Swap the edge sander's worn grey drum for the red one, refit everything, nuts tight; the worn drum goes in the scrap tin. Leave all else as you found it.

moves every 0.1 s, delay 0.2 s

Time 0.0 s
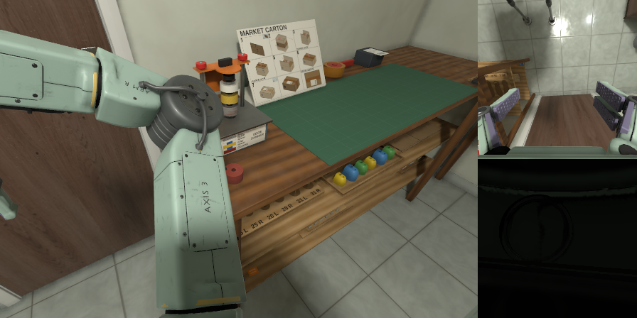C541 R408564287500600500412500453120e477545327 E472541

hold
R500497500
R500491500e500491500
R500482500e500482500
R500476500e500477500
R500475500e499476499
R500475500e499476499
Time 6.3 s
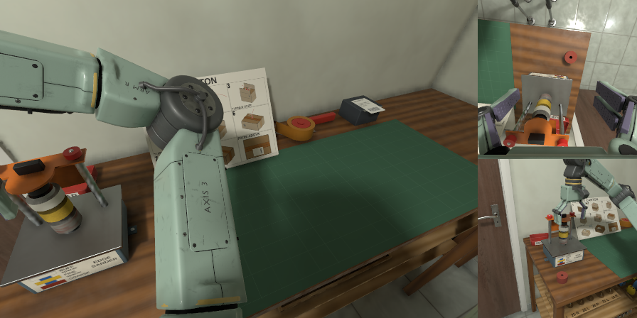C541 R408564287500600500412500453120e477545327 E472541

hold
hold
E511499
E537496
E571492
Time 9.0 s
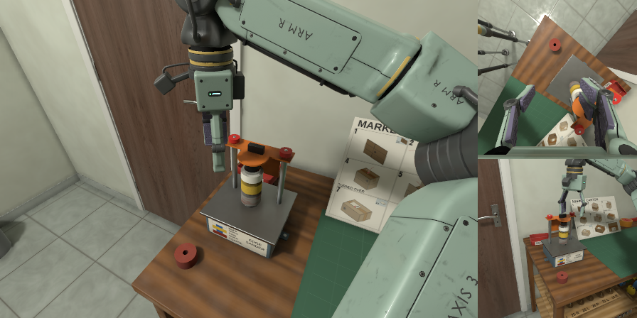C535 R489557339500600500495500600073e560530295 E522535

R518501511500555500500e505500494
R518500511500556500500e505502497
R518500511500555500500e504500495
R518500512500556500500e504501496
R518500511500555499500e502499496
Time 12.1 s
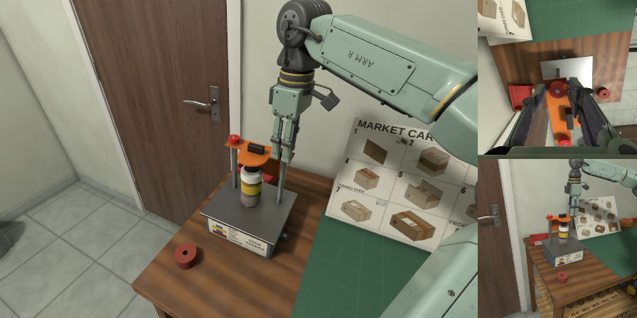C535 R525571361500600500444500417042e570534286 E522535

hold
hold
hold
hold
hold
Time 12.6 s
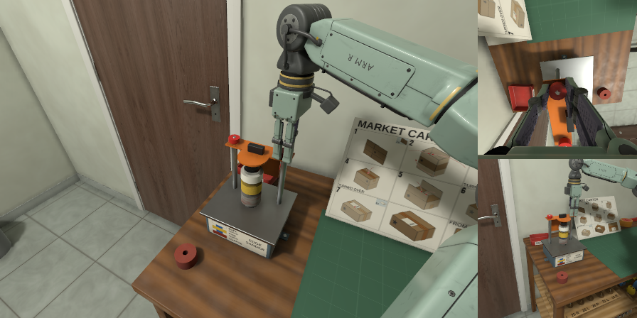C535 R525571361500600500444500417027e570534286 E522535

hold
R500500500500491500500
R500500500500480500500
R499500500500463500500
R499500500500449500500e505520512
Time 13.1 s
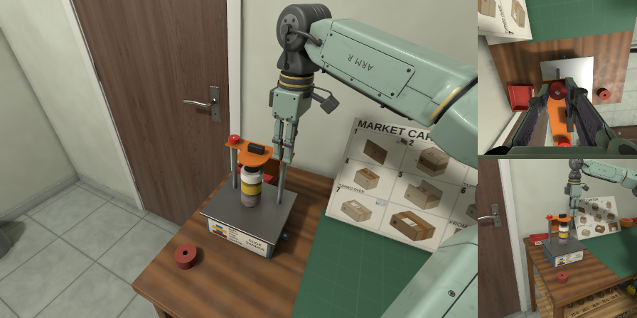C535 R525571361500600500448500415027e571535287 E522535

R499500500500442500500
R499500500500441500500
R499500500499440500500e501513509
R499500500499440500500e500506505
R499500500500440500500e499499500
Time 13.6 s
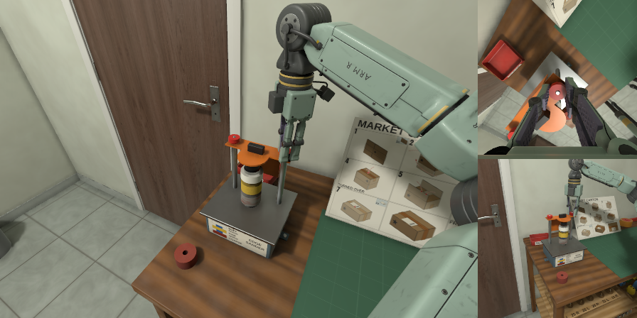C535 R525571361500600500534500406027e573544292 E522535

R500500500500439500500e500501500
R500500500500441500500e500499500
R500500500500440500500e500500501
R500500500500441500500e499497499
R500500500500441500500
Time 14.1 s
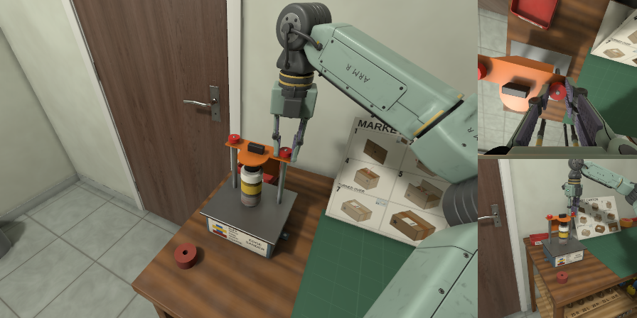C535 R525571361500600500599500489027e573545293 E522535

R500500500500441500500e500499500
R500500500500441500500
R500500500500440500500e499498499
R500500500500439500500e499497499
R500500500500440500500e499497499
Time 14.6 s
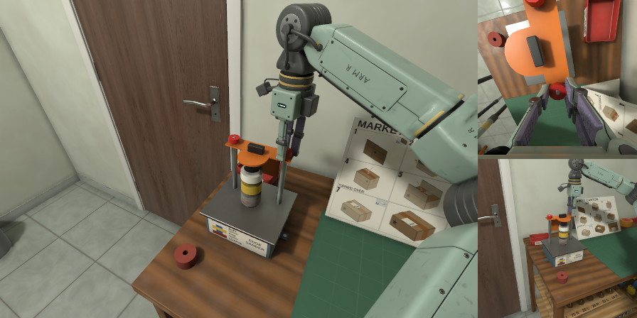C535 R525571361500600500555500584027e573546293 E522535

R500500500500440500500e500501501
R500500500500441500500e500500500
R500500500500440500500e499497499
R500500501500441500500e499499500
R500500501500439500500e500500501
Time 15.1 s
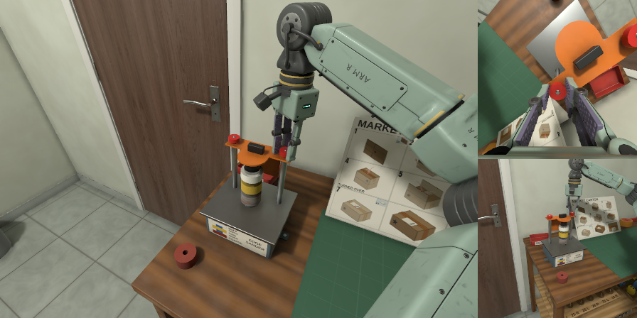C535 R525571361500600500449500586027e573545293 E522535

R499499501500440500500e500501502
R499498500500442500500
R499498500500451500500
R499497500500463500500
R499497500500478500500
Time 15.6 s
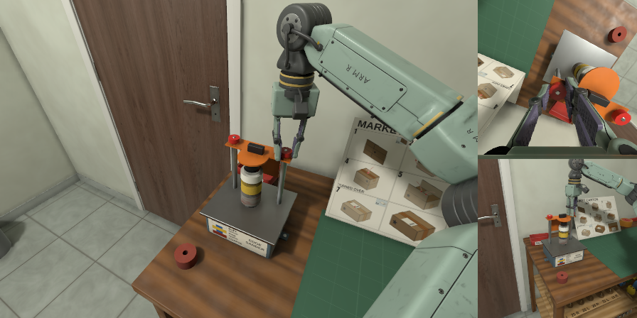C535 R525571361500600500400500493027e573547294 E522535

hold
hold
hold
R499498500500509500511
R499499500500519500500
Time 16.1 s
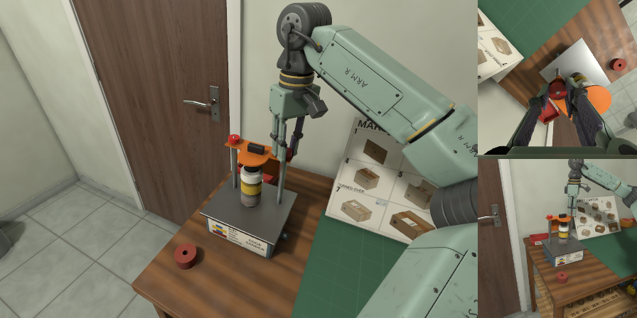C535 R525571361500600500409500459027e573550295 E522535

R499500500500535500500
R499500500500549500500
R499500500500555500500e497480488
R500499500500555500500
R501499499500555500500
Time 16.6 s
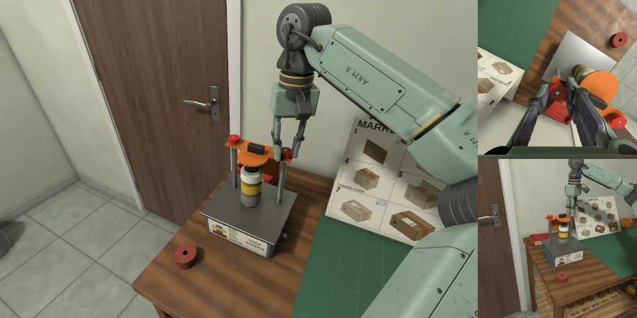C535 R525571361500600500400500506031e573546293 E522535

R500500500500555500500
R500500500500556500500e498491494
R500500500500555500500e499495496
R500500500500555500500e501500499
R500500500500555500500e501500499
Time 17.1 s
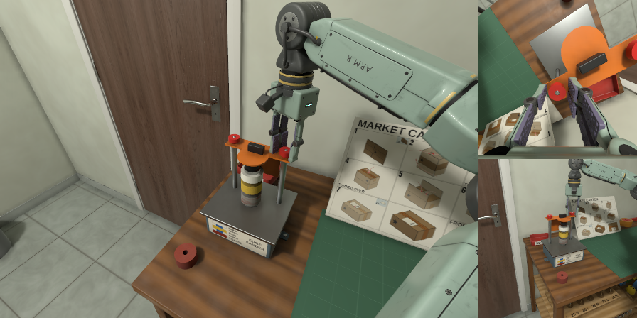C535 R525571361500600500454500589038e571537288 E522535

R500500500500556500500e501501500
R500500500500556500500e501502501
R499500500500556500500e500500500
R500500500500556500500e499499499
R500500500500555499500e499498498
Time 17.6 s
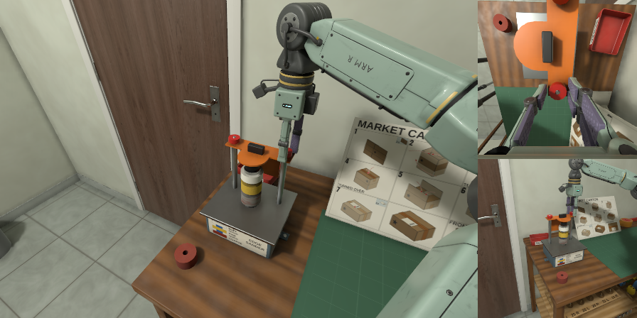C535 R525571361500600500553501585038e571537288 E522535

R500500501500555500500e500501501
R500500501500555500500e500501501
R500500500500555500500e501502501
R500500500500555500500e501502501
R500500500500556500500e500499500
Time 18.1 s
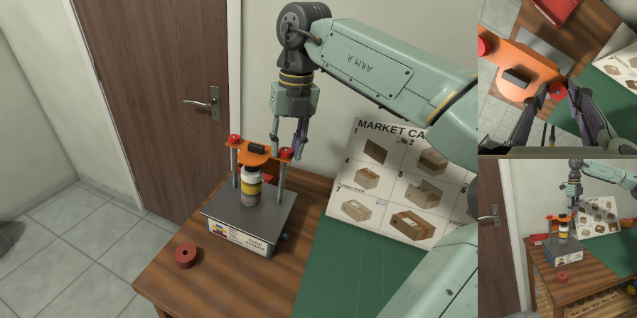C535 R525571361500600500600500498038e571536288 E522535

R500500500500557500500e499499500
R500500500500552500486e499499500
R500500500500524500500
R500500500500493500500
R500500500500467500500
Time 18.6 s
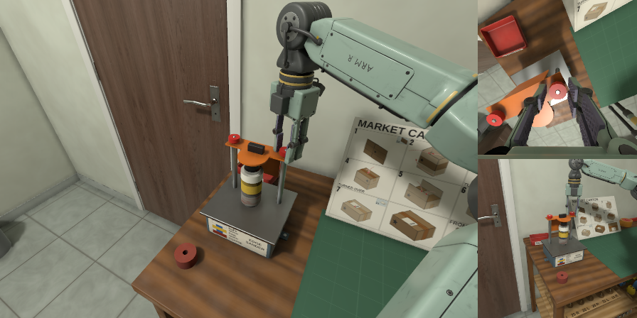C535 R525571361500600500552500415038e571536288 E522535

R500500501500451500500
R500500501500443500500
R500500501500443500500
R500500501500442500500e502509505
R499500501500443500500
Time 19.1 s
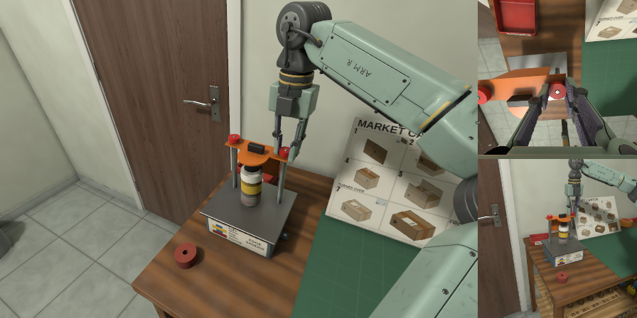C535 R525571361500600500590500457027e572542291 E522535

R499500501501442500500e500500500
R499500501500442501500e500500499
R499500501500443501500e500498498
R499500501500443501500
R499500500500442501500e500499499
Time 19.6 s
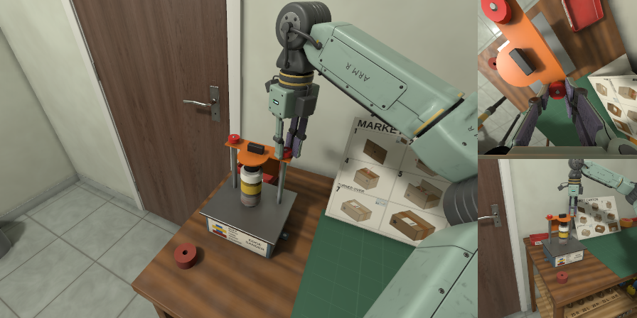C535 R525571361500600500582500558027e572545293 E522535

R499500500500442501500
R499500500500443501500e500498499
R499500500500443500500
R499500500500443500500e500498499
R499500500500443500500e500500500
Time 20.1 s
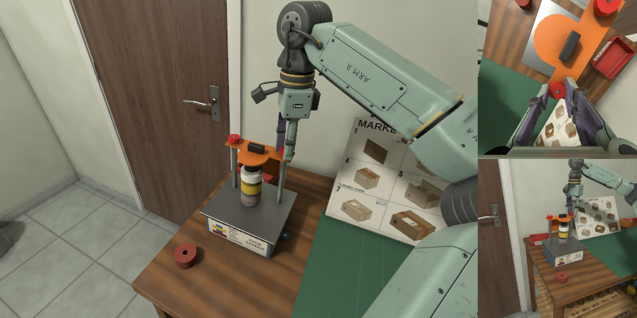C535 R525570361500600500491500600027e573545293 E522535

R499500499500443500500e499497499
R499500499499442500500e500502501
R499499499499442500500e499498500
R499499499499442500500
R500498499499443500500e500509507
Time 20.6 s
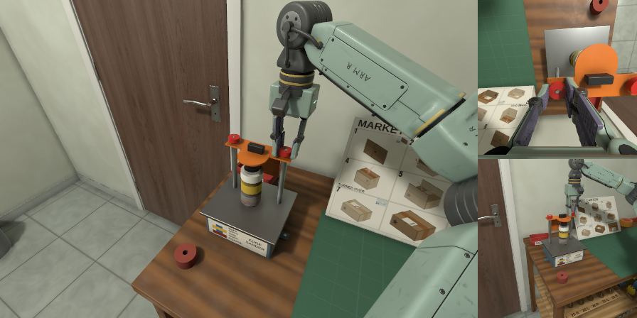C535 R525570361500600500409500541027e573545293 E522535

R500497499500448500500
R500497499500467500500
hold
R500497499500498500500
hold
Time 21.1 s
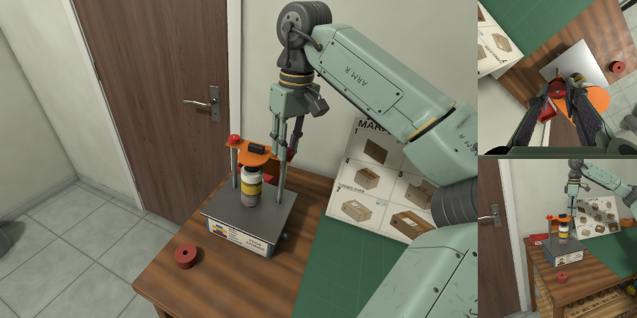C535 R525571361500600500412500452027e573549295 E522535

hold
R500499499500509500511
R500500499500519500500
R500501500500535500500
R500501500500549500500
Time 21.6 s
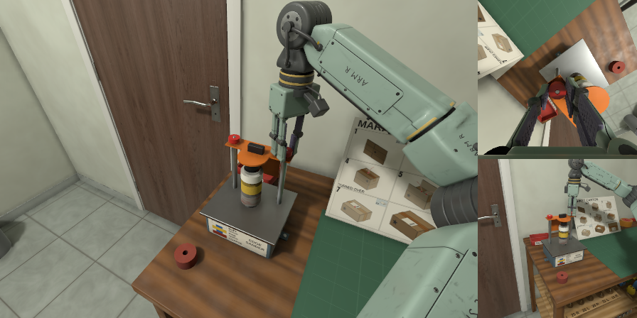C535 R525570361500600500409500459032e573549295 E522535

R500500500500555500500
R500500500500556500500e497481488
R500500500500556500500
R500500499500557500500
R500500500500556501500e498490493
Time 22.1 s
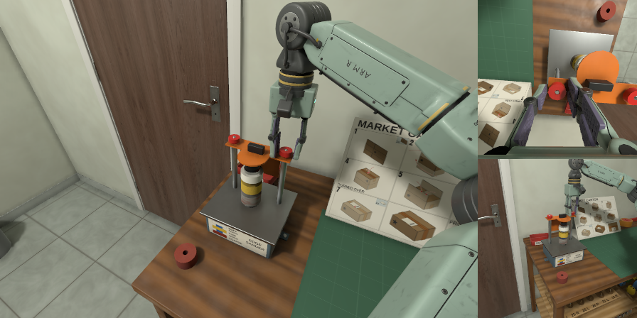C535 R525571361500600500412500548038e572542291 E522535

R500500500500557501500e499494496
R500500500500557500500e500500500
R500500500500557500500e500500500
R499500500500556500500e500501500
R500499500500557500500e500501501
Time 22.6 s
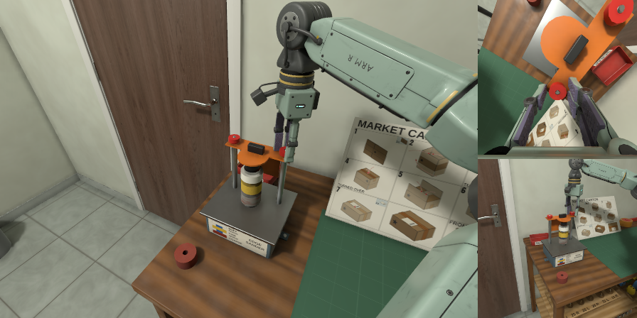C535 R525571361500600500498500600038e571536288 E522535

R500500500500558500500e500500500
R500500500500557500500e501502501
R500500500500556500500e500499500
R500500501500556500500e500500501
R500500500500557499500e500501501
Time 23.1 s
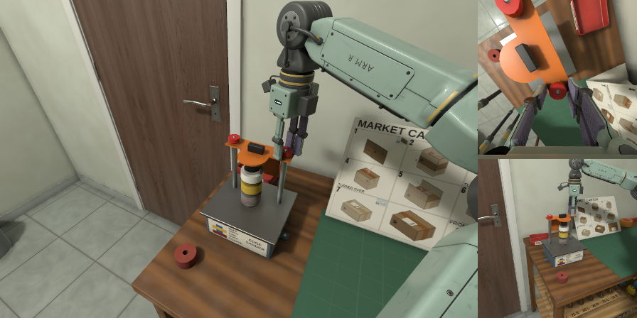C535 R525570361500600500586501551038e571537288 E522535

R499500500500557500500e499500500
R500500500500557500500e500501501
R500500500500558500500e500498499
R500500501500556500500e500501501
R500500501500552500486
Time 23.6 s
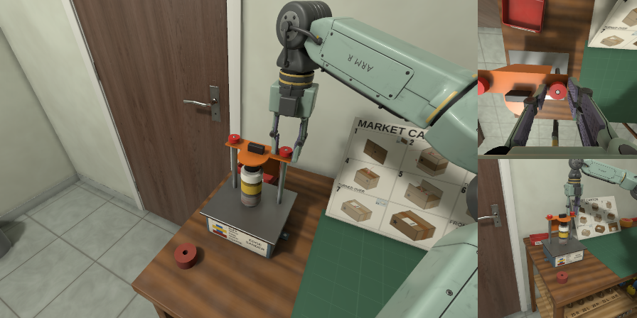C535 R525571361500600500587500451038e571537288 E522535

R500500500500525500500e499498499
R500500499500495500500
R500500500500467500500
R500501501500451500500
R500501501500443500500
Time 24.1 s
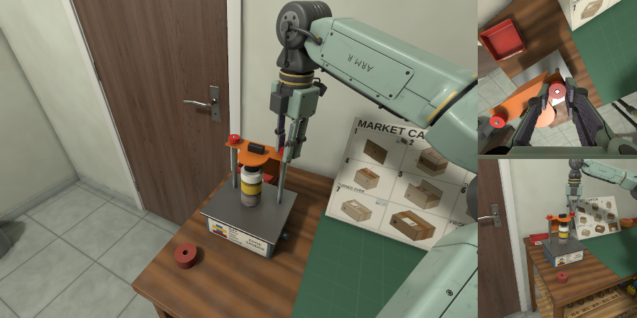C535 R525570361500600500559500419027e571537288 E522535

R500501501500442500500
R500501501500443500500e502510506
R499501501500443501500e501506503
R499501501500441501500e500501500
R499501501500442500500e500503502
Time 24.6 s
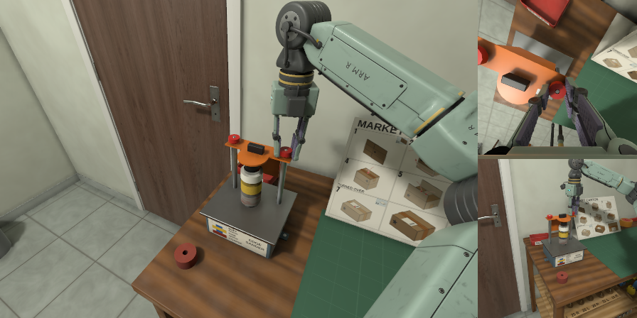C535 R525570361500600500600500508027e572544293 E522535

R499501501500442501500e501500499
R499501501500443501500
R499500500500442501500e500500500
R499500500500441501500e500500500
R498500500500442500500e500498498
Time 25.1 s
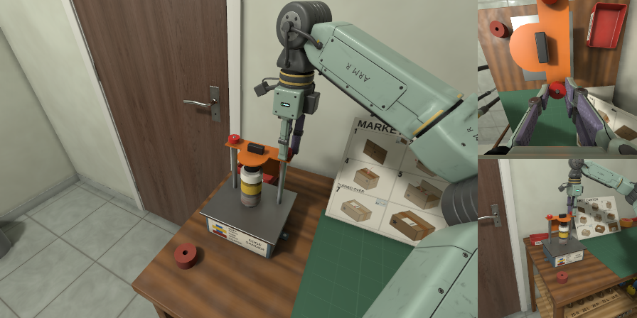C535 R525570361500600500543500590027e573545293 E522535

R498501500500441500500e500501501
R499501500500441501500e500497498
R499501500499442501500
R499500499500442500500e500499500
R499500499500442500500e500501501
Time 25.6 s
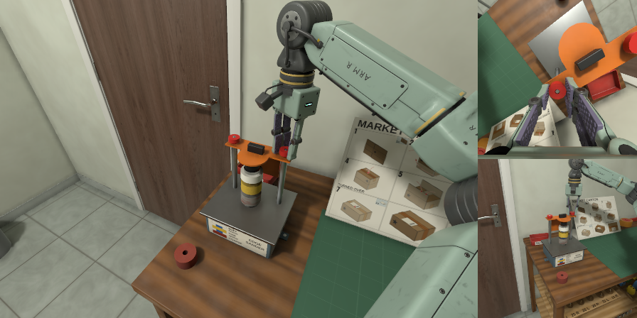C535 R525570361500600500442500582027e573544293 E522535

R499500499499442500500e499497499
R499499499499442500500
R500498499500443500500e500509507
R500498499500446500500
R500498499500466500500
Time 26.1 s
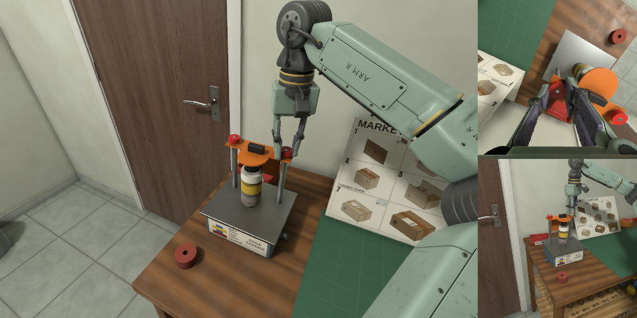C535 R525570361500600500401500489027e573545293 E522535

hold
hold
hold
R500499499499508500511
R500500499500519500500
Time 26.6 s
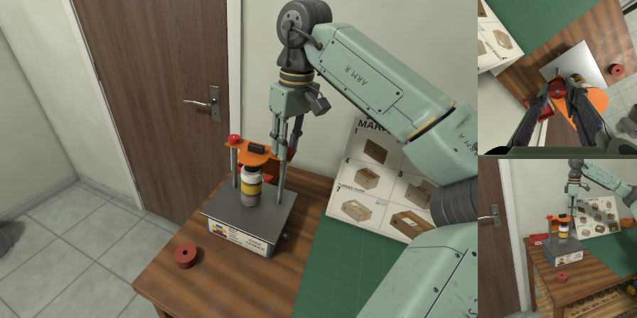C535 R525570361500600500413500451027e573549295 E522535

R500501499500536500500
R500501500500549500500
R500500500500556500500
R500500500500557500500e497480488
R501500500500556500500
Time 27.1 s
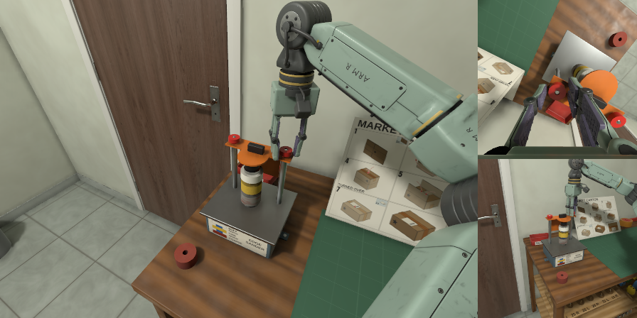C535 R525570361500600500400500508038e573546293 E522535

R500500500500557500500
R500500500500556501500e498492494
R500500500500556501500e500497497
R500500500500556500500e500500500
R499499500500557500500e499498499
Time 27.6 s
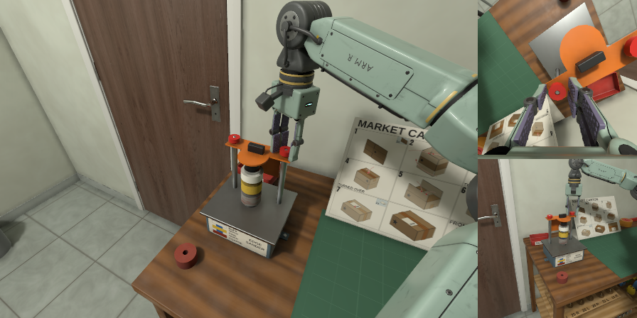C535 R525570361500600500457500591038e571537288 E522535

R499500500500558500500e500499499
R500500500500556500500e500500500
R500500500500556500500e500499499
R500500500500557500500e500501501
R500500500500557500500e501503502
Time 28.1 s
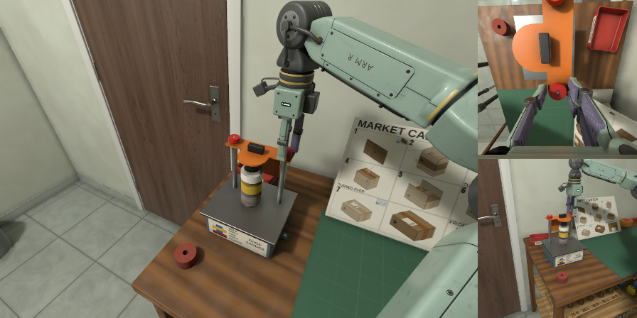C535 R525570361500600500557500582038e571536288 E522535

R500501500500558500500e501502501
R500500500500558500500e499499500
R500500500500558500500e499497499
R500500501500557500500e500500501
R500500501500557500500e499498500
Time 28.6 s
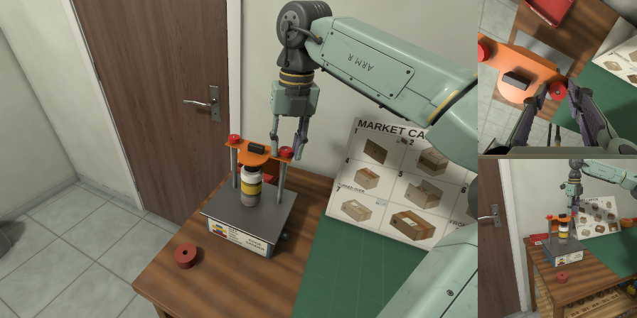C535 R525570361500600500600500490038e571536288 E522535

R500500500500556500500e500501501
R500499500500552500486
R500500500500524500500
R500500500500495500500e501505503
R500500500500467500500
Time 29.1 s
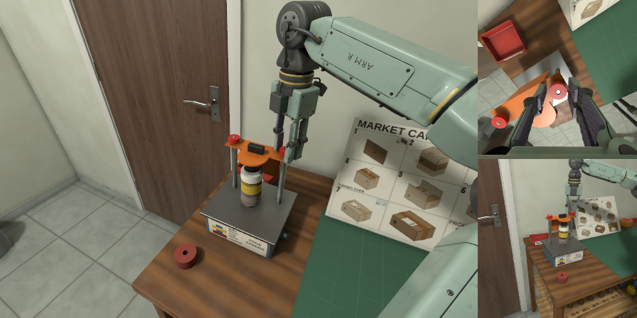C535 R525570361500600500548500413037e570535287 E522535

R500500501500450500500
R499500500500444500500
R499500500500443500500
R499500500500442500500e502513508
R499500500500442501500e501507504
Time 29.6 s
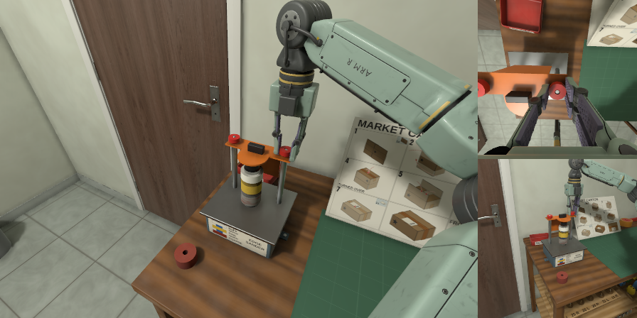C535 R525570361500600500594500466027e572541291 E522535

R499500500500443501500e501502501
R499500500500442500500e500500500
R499500500500442500500e500500500
R499500500500442500500e500501500
R499500500500441501500e500497498
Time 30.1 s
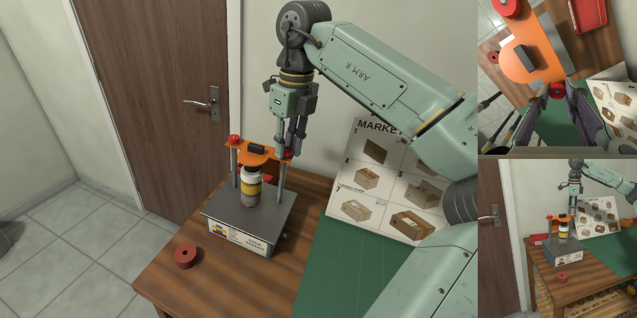C535 R525570361500600500576500565027e572545293 E522535

R499500500500442501500e500500500
R499500500500442500500e500499500
R499500500500441500500e500502502
R499500500500442500500e500499500
R500500500499443500500e500501500
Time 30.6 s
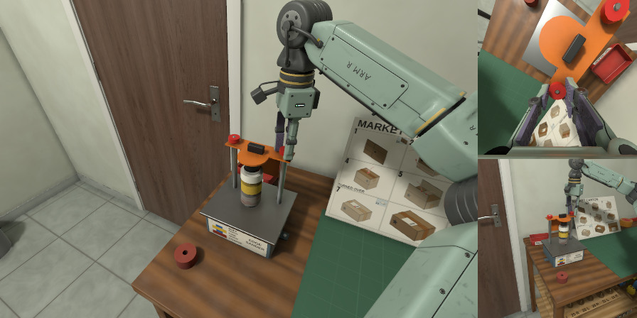C535 R525570361500600500480500598027e572545292 E522535

R500500500500443500500e499499500
R500500500500442500500e500502501
R500499500500444500500e499499501
R500499500500444500500e499500502
R500498500500443500500
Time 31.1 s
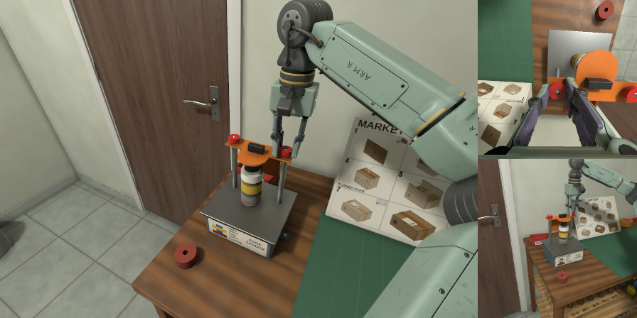C535 R525570361500600500405500530027e573545293 E522535

R500497500500446500500
R500499500500467500500
hold
hold
R500499500500500500500
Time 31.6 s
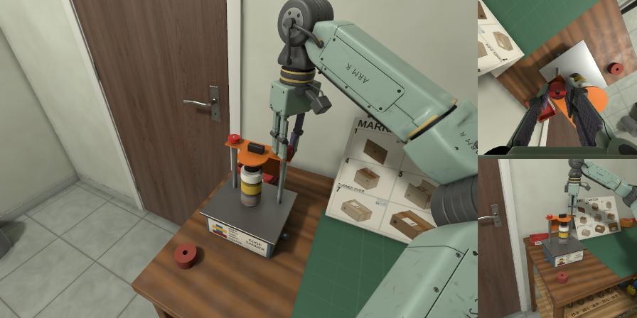C535 R525569361500600500413500451027e573549295 E522535

hold
R500499500500502500500
R500493500500511500500
R499487499500523500500
R498482495500539500500
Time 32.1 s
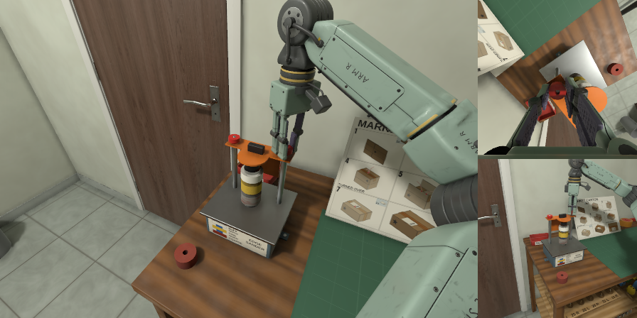C535 R525569361500600500412500453027e573549295 E522535

R497482490500552500500e495472484
R494493482500554500500e501475477
R491509475500550500500e507483473
R489526468500552500500e512488466
R488538464500554501500e511489463
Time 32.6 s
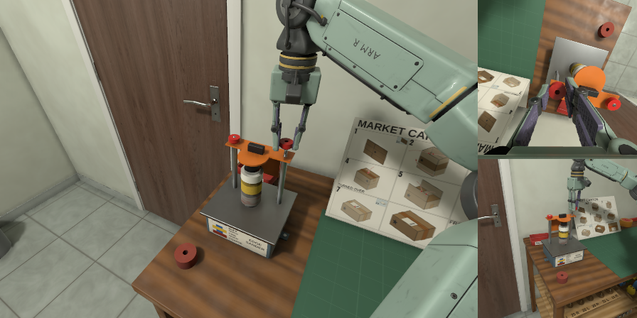C535 R523563355500600500405500531027e571538289 E522535

R488545466500556501500e508488464
R490547472499554501500e509499477
R493550479499553501500e516521494
R495554485500554501500e520533502
R497550491500548501500e515531506
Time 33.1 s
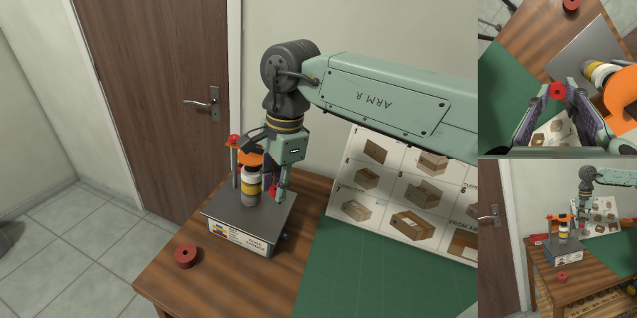C535 R518585339501600500475500597027e576532272 E522535

R498545495500541500500e514534509
R499533498500529500500e510530509
R500521500500516500500e505517505
R500509500501507500500
hold
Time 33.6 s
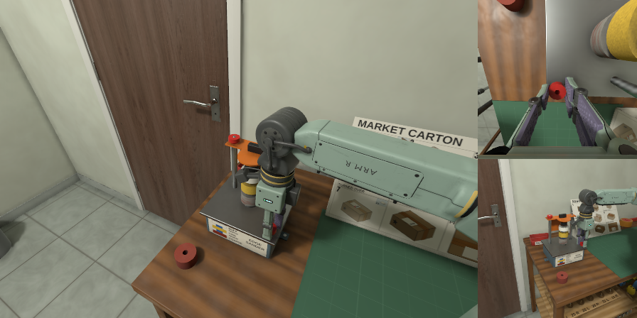C535 R516608335500600499545501589027e584549275 E522535

R500500500
hold
R500500500499500500513
hold
R500500500500500500500
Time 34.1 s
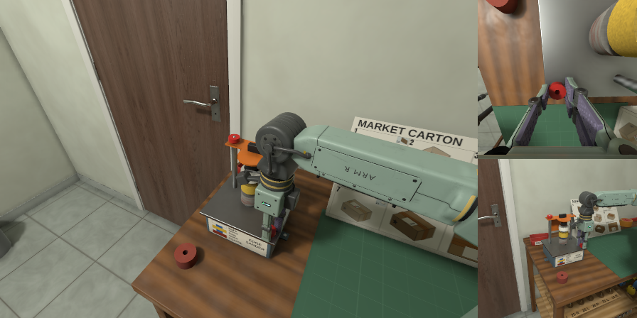C535 R516609335500600500548500587027e585551276 E522535

hold
hold
R500496500500502500500
R500491500500507500500
R500480500500515500500e499497500
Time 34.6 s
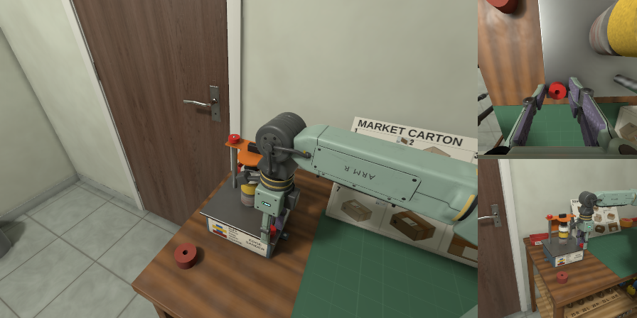C535 R516609335500600500549500587040e584551276 E522535

R500468500500523500500e498495501
R499456503500534500500e492481499
R497448506500544500500e488475501
R494447511500548500500e486481511
R491451517500551500500e482483519
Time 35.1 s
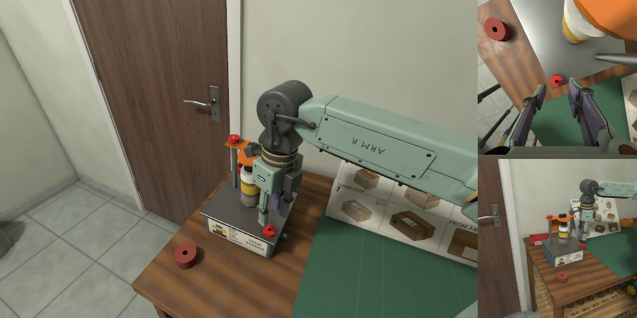C535 R516593336500600500581500558040e583546275 E522535

R488458524500553500500e478481523
R485464529500553500500e475485529
R482470535500554500500e472490535
R480477540500554500500e469494538
R478483544500553500500e465492536
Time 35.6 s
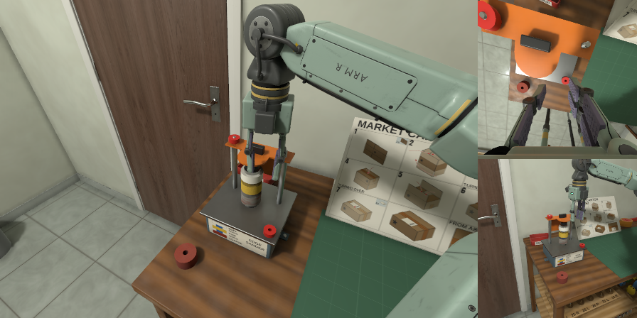C535 R510569347500600500594500467040e573536285 E522535

R476487546500553500500e462495537
R477493544501553499500e463496532
R481502538501552499500e469503528
R486510528501552500500e480504518
R491519518501552500500e491501507
